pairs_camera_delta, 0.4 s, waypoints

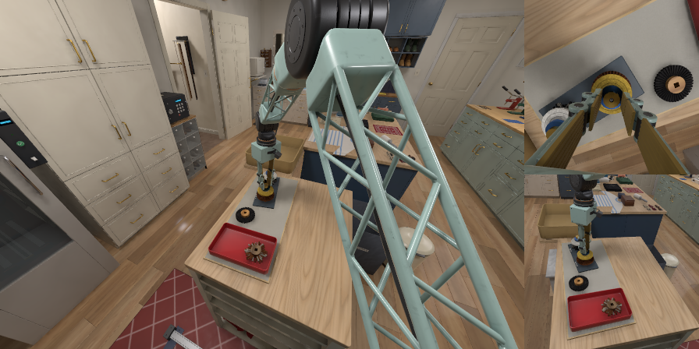R 19 46 942, 0 81 59, -79 36 -50, 39. Camera 719, 0 -81 -59

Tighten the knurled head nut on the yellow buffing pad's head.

position x=+0 y=+0 z=+0 rotation rx=+0.0 ry=-31.6 rz=-23.0
